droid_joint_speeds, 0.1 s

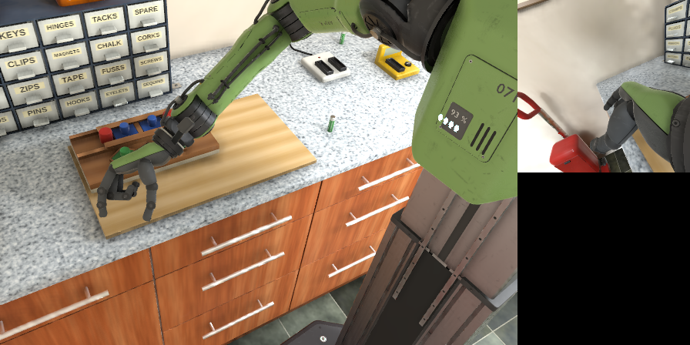R joints -33 58 100 -2 119, 426 -381 1036, 50 61 -61, 78 -63 1, 43, tips 15 7 124, 15 86 125, 6 43 74, -10 40 66. Torso joints 913. Base. Camera 600 177 1722, -46 -53 -71, -80 59 8

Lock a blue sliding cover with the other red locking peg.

done
